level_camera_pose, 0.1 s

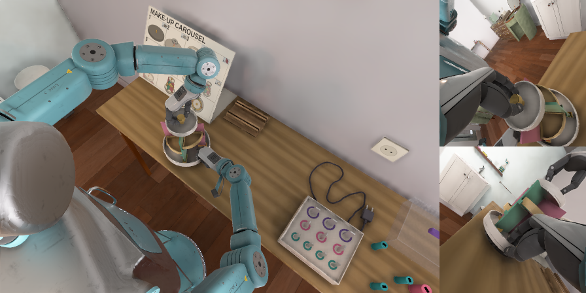R -66 878 419, -31 88 35, -59 -47 66, 1, tips 15 36 124, 23 52 125, 7 52 124. L -128 694 487, 1 100 -1, 85 0 53, 20, tips 15 -29 124, 23 -63 125, 6 -65 126. Base. Camera 923, 1 88 47, 100 -1 0
R484720355469588535441453566001t500500500i500500500m500500500 L468674372501600499585500553020t500500500i500500500m500500500 B500500500

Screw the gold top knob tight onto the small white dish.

R484719355469588535442453566000t500511497i499497499m499492496 L468674372501600500596499529006t500498500i500501500m500501500
